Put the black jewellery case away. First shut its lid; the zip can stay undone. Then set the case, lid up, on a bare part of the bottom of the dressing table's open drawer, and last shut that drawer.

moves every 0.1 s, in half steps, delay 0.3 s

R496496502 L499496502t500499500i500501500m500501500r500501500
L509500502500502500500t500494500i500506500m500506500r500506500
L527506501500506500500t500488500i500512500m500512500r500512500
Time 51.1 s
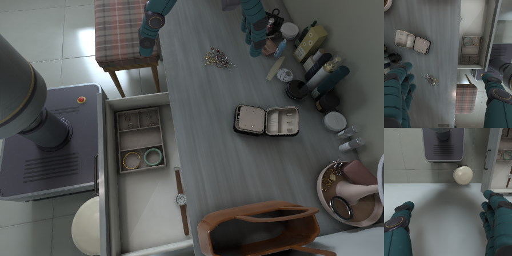C567 R358585222499600501598500520202t500381732i537616735m500616735r463616735e285440283 L509587337500600500402500481202t500620732i537383734m500383734r463383734e419437361

R499498502 L553514502501512498500t500489500i500512500m500512500r500512500
L580524500500518497500t500490500i500511500m500511500r500511500
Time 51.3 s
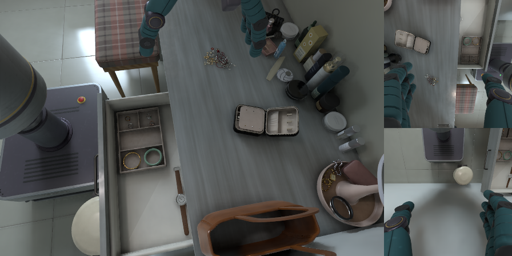C567 R358585222499600501598500520202t500381732i537616735m500616735r463616735e285440283 L509587337500600500402500481202t500619732i537384735m500384735r463384735e419437361

L597534498500522497500t500493500i500511500m500511500r500511500
L604540499501522496500t500494500i500511500m500511500r500511500
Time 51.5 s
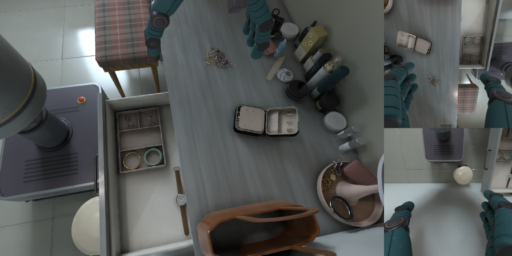C567 R358584222500600501598500519202t500381732i537616735m500616735r463616735e284440283 L513588337500600500401500484190t500611732i537393735m500393735r463393735e421438360

L605544500501522493500t500494500i500511500m500511500r500511500
L601546502501524493500t500493500i500511500m500511500r500511500
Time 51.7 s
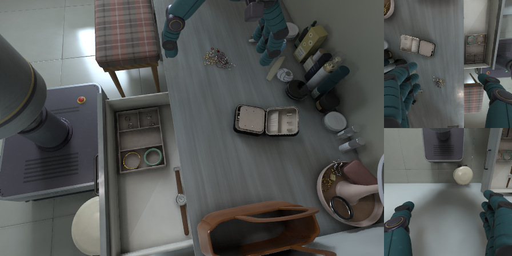C567 R358585222500600500598500520202t500381732i537616735m500616735r463616735e285440283 L522591337500600500400500491178t500606732i537399735m500399735r463399735e428442357

L600552501499524492500t500492500i500510500m500510500r500510500
L598558500500524490500t500491499i500504500m500504500r500504500
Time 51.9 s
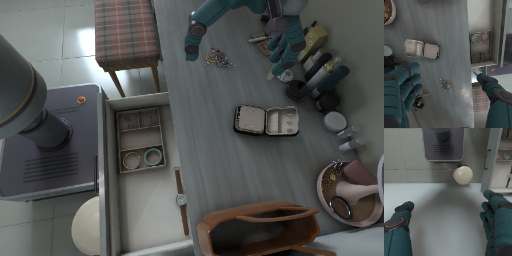C567 R358585222499600500598500520202t500381732i537616735m500616735r463616735e284440283 L533596337500600500400500499167t500602732i537407735m500407735r463407735e437448352

L595564500500522490500t500491499i500503500m500503500r500503500
L592566500500522490500i500499500m500499500r500499500
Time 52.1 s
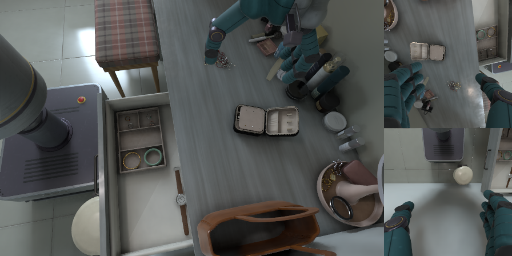C567 R358585222499600500598500520202t500381732i537616735m500616735r463616735e284440283 L544601337500600500400500509156t500598733i537413735m500413735r463413735e446455349

L590570501498524490500t500498501i500504500m500504500r500504500
L587572501498524490500t500499500i500501500m500501500r500501500
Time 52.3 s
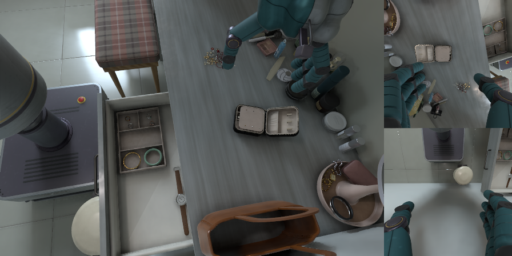C567 R358585222500600500598500520202t500381732i537616735m500616735r463616735e284439283 L554608336501600500402501517148t500593732i537416735m500416735r463416735e455463347

L581572501499522489500t500498500
L578570499499520489500t500490500i500503500m500503500r500503500
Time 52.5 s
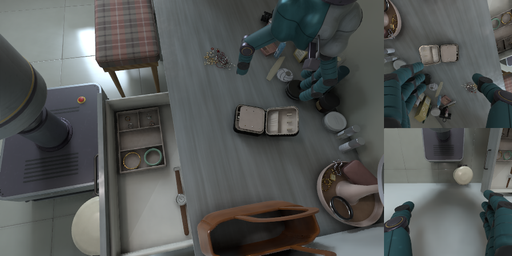C567 R358585222500600500598500520202t500381732i537616735m500616735r463616735e284439283 L564615336502600501403501525144t500589732i537416735m500416735r463416735e462472346

L564556500500516490500t500497500i500499500m500499500r500499500
L546540501499512492500t500496500i500502500m500502500r500502500
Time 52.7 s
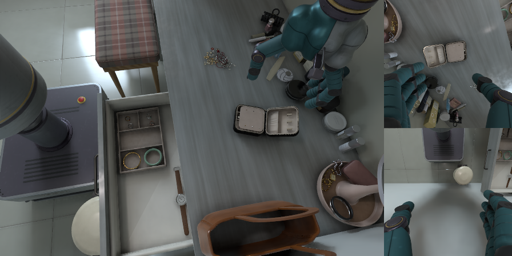C567 R358585222500600500598500520202t500381732i537616735m500616735r463616735e284439283 L573623336502600500406502534142t500589732i537418735m500418735r463418735e470482345

L524518502499506492500t500502500i500499500m500499500r500499500
Li500499500m500499500r500499500
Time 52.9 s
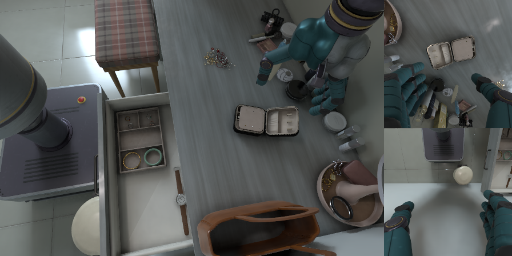C567 R358585222500600500598500520202t500381732i537616735m500616735r463616735e284439283 L581630336503600499409503541137t500584732i537419735m500419735r463419735e475493345

hold
L497494500
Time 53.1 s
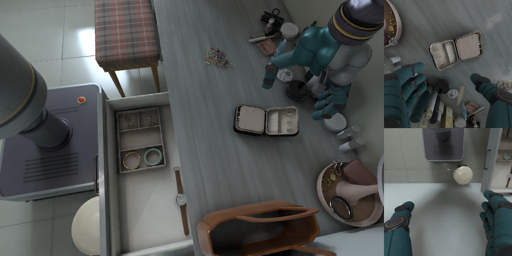C567 R358585222499600500598500520202t500381732i537616735m500616735r463616735e284439283 L585634336504600499410504544136t500583732i537419735m500419735r463419735e479500345

hold
hold
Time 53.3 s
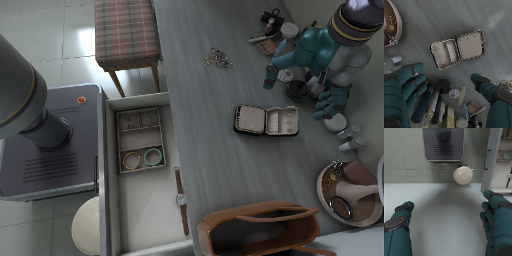C567 R358585222499600501598500520202t500381732i537616735m500616735r463616735e284439283 L585635336506600499411505544138t500584732i537418735m500418735r463418735e479501346

L499494502
L497490503
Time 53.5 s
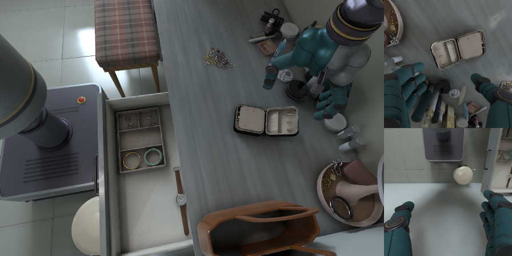C567 R358585222499600501598500519202t500381732i537616735m500616735r463616735e284439283 L585635336507600499411506544138t500585732i537418735m500418735r463418735e479500346

hold
hold
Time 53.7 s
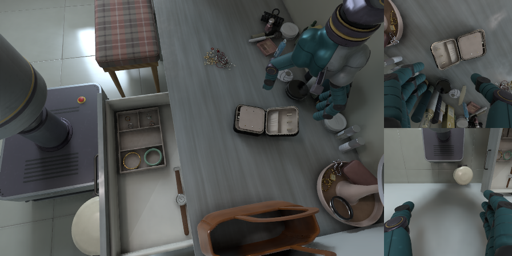C567 R358585222499600501598501519202t500381732i537616735m500616735r463616735e284440283 L585635336507600499411506544138t500585732i537418735m500418735r463418735e479500345

hold
hold
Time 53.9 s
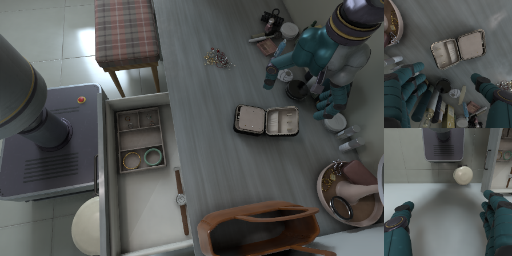C567 R358585222499600501598501519202t500381732i537616735m500616735r463616735e284440283 L585634336507600499411507544138t500585732i537418735m500418735r463418735e478500346

L497514500
L494532501
L494554501
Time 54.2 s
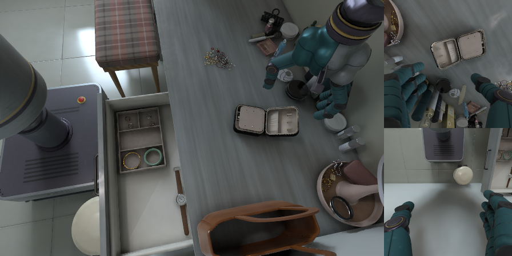C567 R358585222499600501598501519202t500381732i537616735m500616735r463616735e284440283 L585634336507600499411507544138t500585732i537418735m500418735r463418735e478499346

L494560501
L492554501
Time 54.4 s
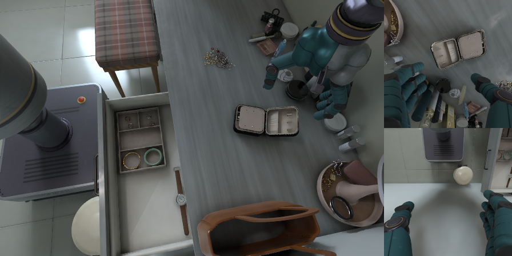C567 R358585222499600501598501519202t500381732i537616735m500616735r463616735e284440283 L586635336507600499411507544138t500585732i537418735m500418735r463418735e479500346

L492540501
L487524503
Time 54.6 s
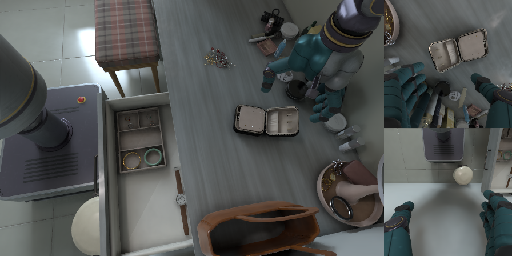C567 R358585222499600501598500520202t500381732i537616735m500616735r463616735e284440283 L585641336507600499411506544138t500585732i537418735m500418735r463418735e480503345

L482512503
L478496505
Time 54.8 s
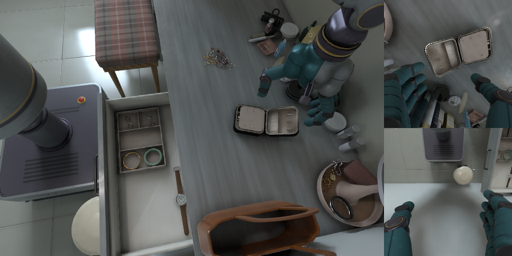C567 R358585222499600501598500520202t500381732i537616735m500616735r463616735e284440283 L585647336506600499410506544138t500585732i537418735m500418735r463418735e481507345

L475482505
L472466506
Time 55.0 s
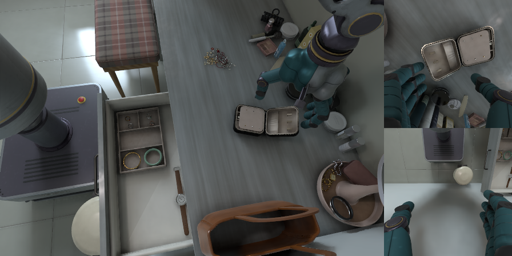C567 R358585222499600501598501520202t500381732i537616735m500616735r463616735e284440283 L584651336506600499411506544138t500585732i537418735m500418735r463418735e482508345

L469458506
L465454508
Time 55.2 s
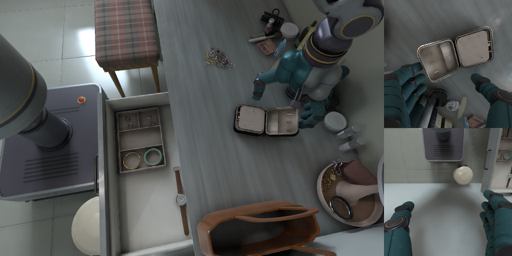C567 R358585222499600501598501519202t500381732i537616735m500616735r463616735e284440283 L582652336507600499411507544138t500585732i537418735m500418735r463418735e481506345

L460456508
L450460511
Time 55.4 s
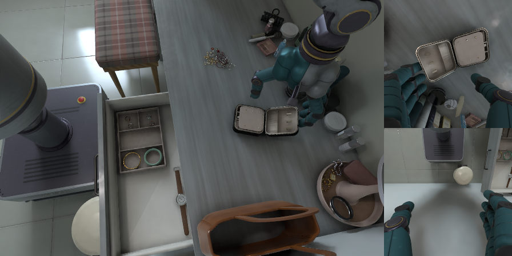C567 R358585222499600501598501519202t500381732i537616735m500616735r463616735e284440283 L580649337508600499411507544138t500585732i537417735m500418735r463418735e479501345

L442462512i500501500e476452514
L436464512
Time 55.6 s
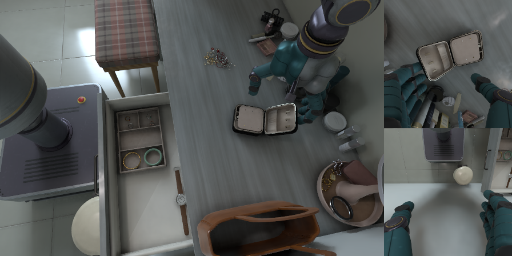C567 R358585222499600501598501519202t500381732i537616735m500616735r463616735e284440283 L576644337508600499411508544138t500585732i537417735m500418735r463418735e477495346

L433468513
L432478511
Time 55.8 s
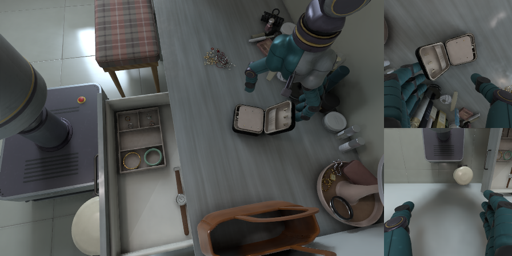C567 R358585222499600501598501519202t500381732i537616735m500616735r463616735e284440283 L572641338508600499411508544138t500585732i537417735m500418735r463418735e473489347

L432488511
L433502510
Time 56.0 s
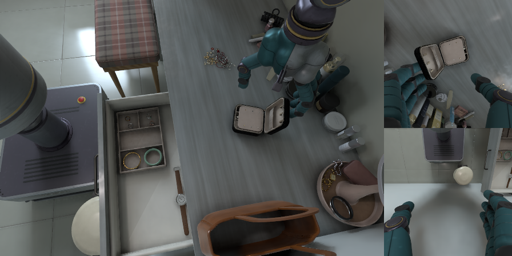C567 R358585222499600501598501519202t500381732i537616735m500616735r463616735e284440282 L565637339509600499411508544138t500585732i537417735m500418735r463418735e470482349

L441512503501496506500
L475520477501484508500
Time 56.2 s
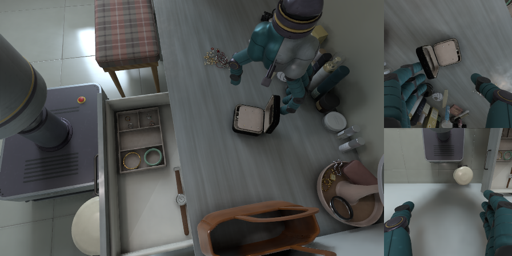C567 R358585222499600501598501519202t500381732i537616735m500616735r463616735e284440282 L558635340509600499411508544138t500585732i537417735m500418735r463418735e466476350

L515522450500474510500
L536522434501468511500
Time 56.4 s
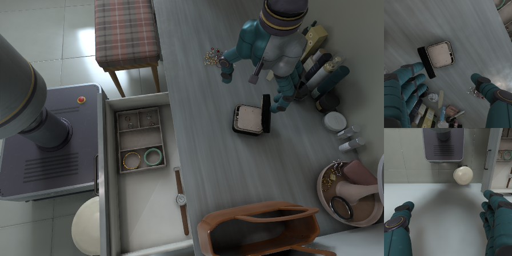C567 R358585222499600501598501519202t500381732i537616735m500616735r463616735e285440282 L552635341509600499411508544138t500585732i537417735m500418735r463418735e463472350

L538522438501470508500
L529514451501476506500
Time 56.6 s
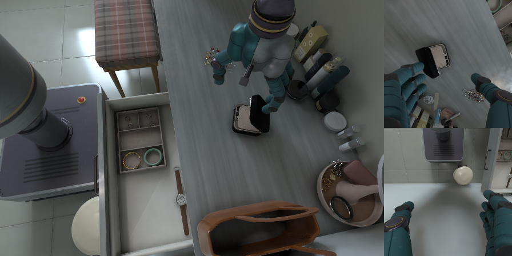C567 R358585222499600501598501519202t500381732i537616735m500616735r463616735e285440282 L548638340507600499409507540139t500585732i537418735m500418735r463418735e463472349

L517508470499484502500
L507500488
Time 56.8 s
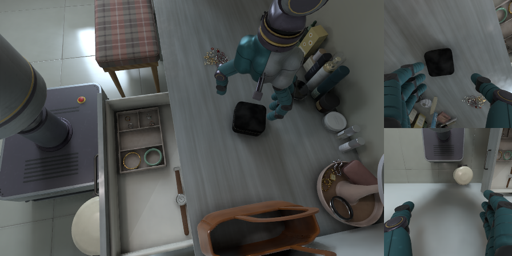C567 R358585222499600500598501520202t500381732i537616735m500616735r463616735e284440283 L551640333503600500404503529139t500585732i537418735m500418735r463418735e467478344

R496496502
L499494502
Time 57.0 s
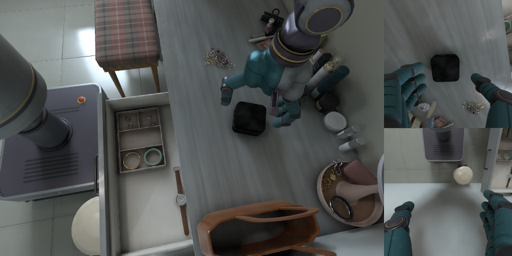C567 R358585222499600500598501520202t500381732i537616735m500616735r463616735e284439283 L555643328499600500402499519139t500585732i537418735m500418735r463418735e470484340

hold
L499498502t500497500i500503500m500502500r500502500
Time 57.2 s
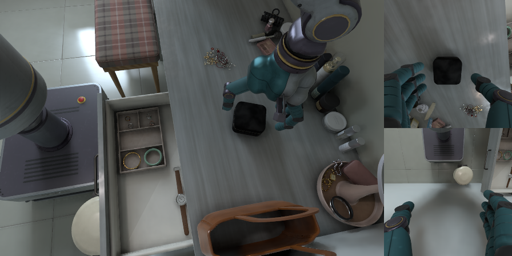C567 R358585222499600500598501520202t500381732i537616735m500616735r463616735e284439283 L556644326499600500401499516139t500585732i537418735m500418735r463418735e471486338

L498514499500500500500t500492500i500508500m500508500r500508500
L497532497t500488500i500512500m500511500r500511500
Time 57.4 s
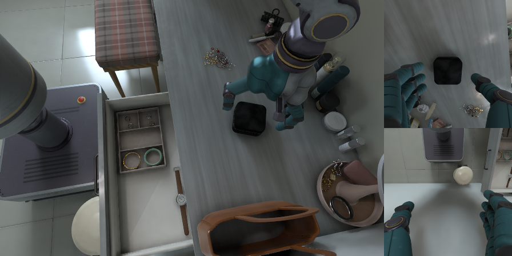C567 R358585222499600501598500519202t500381732i537616735m500616735r463616735e284439283 L556643326500600500401500517139t500585732i537418735m500418735r463418735e470485338

L497550497i500512500m500512500r500512500
L498554499t500493500i500512500m500512500r500512500
